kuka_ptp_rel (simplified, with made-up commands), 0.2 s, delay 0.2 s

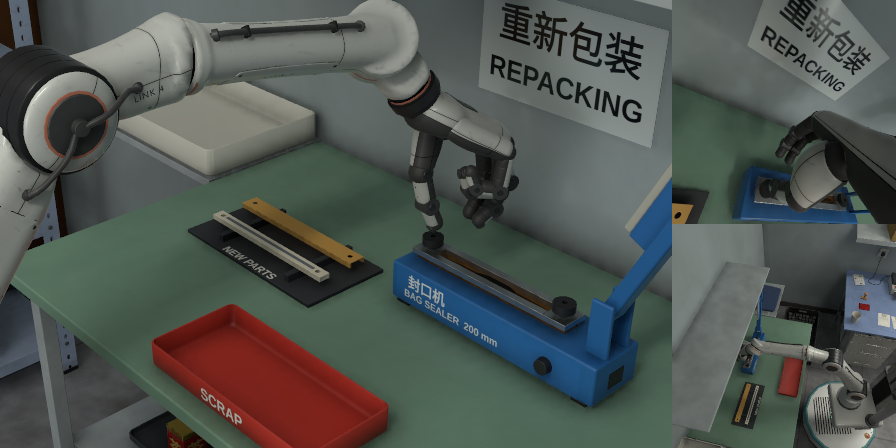R joints 14 30 70 -30 55 11, 784 -201 121, -2 0 -100, 85 -53 -2, 38, tips 22 37 176, 34 96 178, 9 96 178, -14 57 94, -30 55 85. Torso joints 337. Base. Camera -336 -787 791, 72 50 -48, 57 -82 0

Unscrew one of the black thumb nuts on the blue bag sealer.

PTP_REL {A1 -0.06, A2 0.09, A3 0.32, A4 -0.02, A5 -0.42, A6 0.34}
